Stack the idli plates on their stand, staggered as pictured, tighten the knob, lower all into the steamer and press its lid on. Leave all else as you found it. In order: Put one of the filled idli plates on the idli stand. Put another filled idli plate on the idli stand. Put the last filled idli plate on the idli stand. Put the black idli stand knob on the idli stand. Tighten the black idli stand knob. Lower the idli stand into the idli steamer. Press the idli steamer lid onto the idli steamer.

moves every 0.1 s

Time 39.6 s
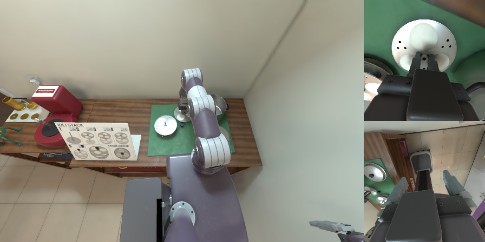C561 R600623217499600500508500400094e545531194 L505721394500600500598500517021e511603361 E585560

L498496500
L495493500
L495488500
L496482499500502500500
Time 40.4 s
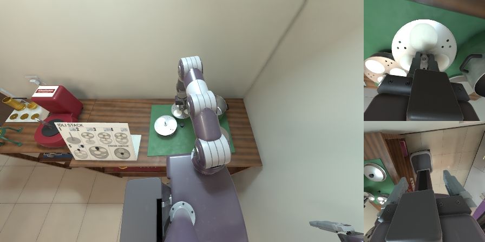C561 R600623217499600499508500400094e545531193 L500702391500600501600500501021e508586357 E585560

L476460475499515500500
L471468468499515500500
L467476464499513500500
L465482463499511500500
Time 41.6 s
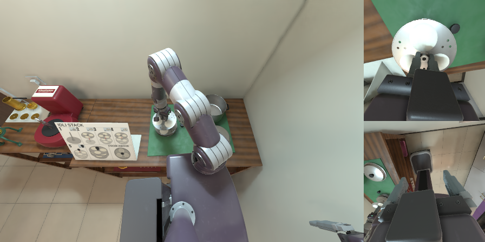C561 R600622218499600500508500400094e546531194 L471690361501600500591499458021e486568339 E585560

hold
hold
hold
hold
L501503499
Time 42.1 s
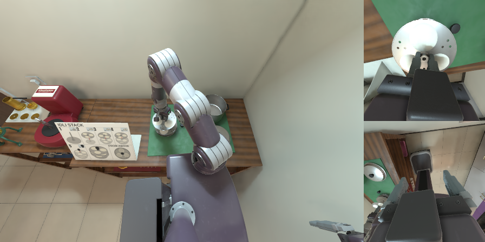C561 R600622217499600500508500400094e546531194 L471690361501600500591499458021e486568339 E585560

L502507499500501501500
L502508499
L501506499
hold
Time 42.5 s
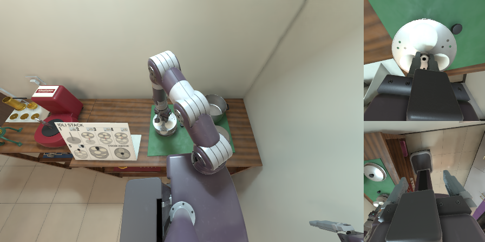C561 R600622217499600500508500400094e545531194 L471694361500600500590500457021e486571340 E585560

hold
hold
L501505499
L501511499
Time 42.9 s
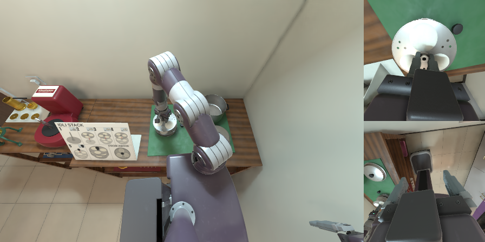C561 R600623218499600500508500400094e545531194 L471695361500600500590500457021e485572341 E585560

L501515499
L500515500
L501512499
L501507499
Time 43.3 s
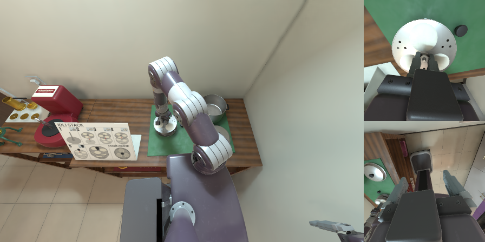C561 R600622217499600500508500400094e546531194 L471701361500600500590500457021e484578342 E585560

hold
hold
hold
L500499499500500500511
hold
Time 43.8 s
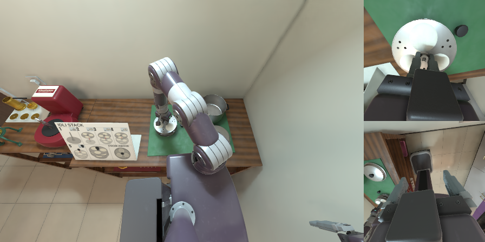C561 R600623217499600500508500400094e545531194 L471702361500600500590500457028e484579343 E585560

hold
L501499499
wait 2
L501493499
L502486499500502500503
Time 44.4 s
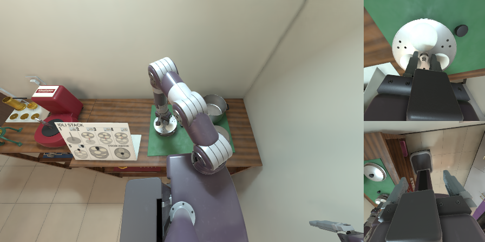C561 R600623218499600500508500400094e546531194 L471702361500600500590500457032e484578343 E585560

L506479500500507500500
L512476501500513500504
L525477503500516500500
L536482505500517500503
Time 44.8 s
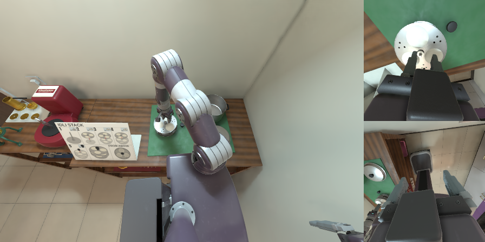C561 R600622218500600500508500400094e546531194 L477693362500600500582500443037e489570341 E585560

L542490506500517499500
L542499506500517499500
L536509506500518500500
L530517504500518500505
